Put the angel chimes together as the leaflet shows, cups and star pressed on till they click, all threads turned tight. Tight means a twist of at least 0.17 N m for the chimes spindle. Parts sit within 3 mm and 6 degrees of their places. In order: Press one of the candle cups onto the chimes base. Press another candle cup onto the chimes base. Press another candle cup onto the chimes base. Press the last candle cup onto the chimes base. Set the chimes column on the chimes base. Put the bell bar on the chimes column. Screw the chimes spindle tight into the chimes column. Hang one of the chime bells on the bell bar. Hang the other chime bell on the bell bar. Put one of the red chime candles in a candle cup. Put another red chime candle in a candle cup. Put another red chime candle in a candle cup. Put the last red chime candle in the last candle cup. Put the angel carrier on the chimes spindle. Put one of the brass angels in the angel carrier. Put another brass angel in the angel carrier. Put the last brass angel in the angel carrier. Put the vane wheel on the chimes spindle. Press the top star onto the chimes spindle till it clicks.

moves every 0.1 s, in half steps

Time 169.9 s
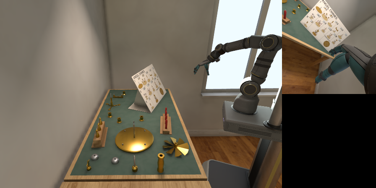C524 R616594558500600500408500539081t513490603i518589604m503590605e679530485

R498500501
R498486501
R498466501
R498448501
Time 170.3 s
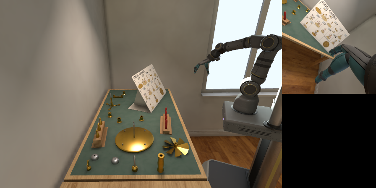C524 R616591558500600500408500539081t513490603i518589604m503590605e679530485

R500440500
R500452500
R500470500
hold
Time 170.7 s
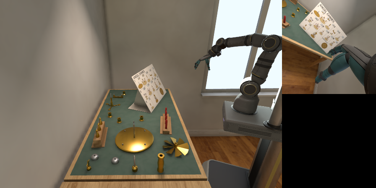C524 R616584558500600500408500539081t513490603i518589604m503590605e680530483

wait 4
R497500503
hold
hold
R497500503
hold
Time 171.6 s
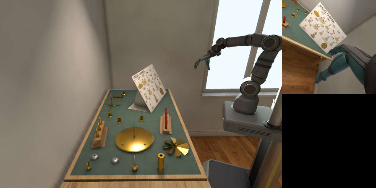C524 R616583559500600500408500539081t513490603i518589604m503590605e680530484

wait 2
R498498501
R498488501e500488500
R498472501e500472500
R500452503e500456500
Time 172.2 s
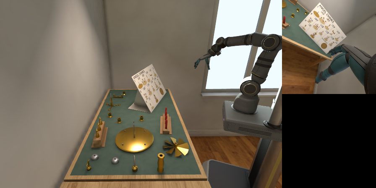C524 R615582559500600500408500539081t513490603i518589604m503590605e679529484

R500440503e500448500
R500438500e500446500
R500446500e500446500
R500462500e500452500
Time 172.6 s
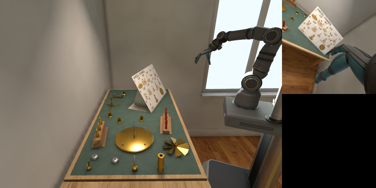C524 R616572559500600500408500539081t513490603i518589604m503590605e679520484

R498482501
hold
hold
hold
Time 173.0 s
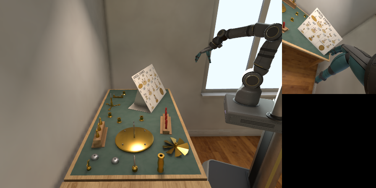C524 R616570559500600500408500539081t513490603i518589604m503590605e679516484

hold
B502499502
B507496509
B515492519
B524487530
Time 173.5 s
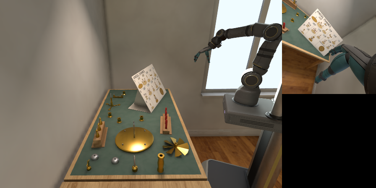C524 R612570559500600500407500537081t513490603i518589604m503590605e677516486

B532483540
B539480549
B546477557
B553475565
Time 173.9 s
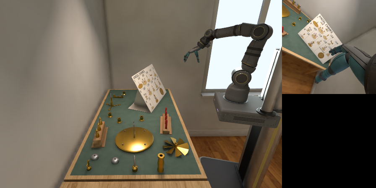C524 R592570562500600500403500524081t513490603i518589604m503590605e666516498

B558472572
B563471578
B566469581
B568468584
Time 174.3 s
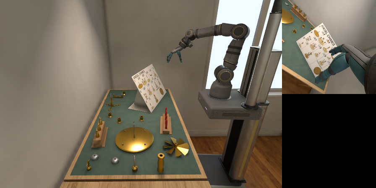C524 R558570561500600500400500503081t513490603i518589604m503590605e644516514

B569468585
B569468585
B568469583
B565469581
